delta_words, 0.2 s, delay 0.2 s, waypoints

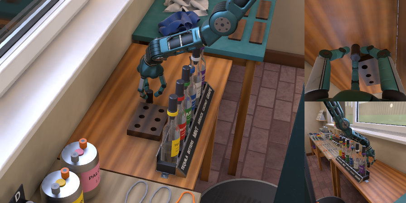R 22 1130 1544, 0 100 0, 38 0 -92, 33, tips 0 -25 152, 22 12 153, -22 13 152. Base. Camera 1174, 2 60 80, 100 -3 0

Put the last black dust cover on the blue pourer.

R down 8 tipaway 1 close 23t500508500i492496500m506496500 B500500500
